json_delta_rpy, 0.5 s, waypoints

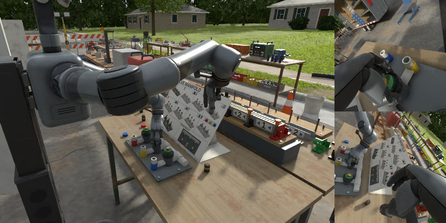R 519 -362 369, 0 0 -100, 54 84 0, 46, tips 17 16 124, 26 78 125, 6 78 125, -13 40 67. L 448 -43 85, 1 0 -100, 49 87 0, 50, tips 17 -15 124, 27 -81 125, 6 -83 124, -13 -41 58. Base. Camera -14 -903 665, 49 78 -39, 85 -53 0

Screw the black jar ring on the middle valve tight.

{"right": {"position": {"x": 0.8, "y": 0.8, "z": -0.3}, "rotation": {"roll": -0.3, "pitch": 0.0, "yaw": -0.4}, "thumb": {"thumb_x": -0.8, "thumb_y": -0.4, "thumb_z": 0.0}, "index": {"index_x": 0.4, "index_y": 0.0, "index_z": 0.0}, "middle": {"middle_x": 0.0, "middle_y": -0.1, "middle_z": 0.0}, "ring": {"ring_x": -0.1, "ring_y": 0.0, "ring_z": -0.2}}, "left": {"position": {"x": 6.5, "y": -0.2, "z": -0.5}, "rotation": {"roll": 0.1, "pitch": 0.8, "yaw": -48.6}, "grip": 0.38, "thumb": {"thumb_x": 1.5, "thumb_y": -25.6, "thumb_z": -5.7}, "index": {"index_x": -1.0, "index_y": 14.9, "index_z": -2.0}, "middle": {"middle_x": 0.0, "middle_y": 14.3, "middle_z": -3.0}, "ring": {"ring_x": 0.1, "ring_y": -0.1, "ring_z": -0.2}}, "base": {"forward": 0.1, "left": 0.0, "turn_left": 0.1}}
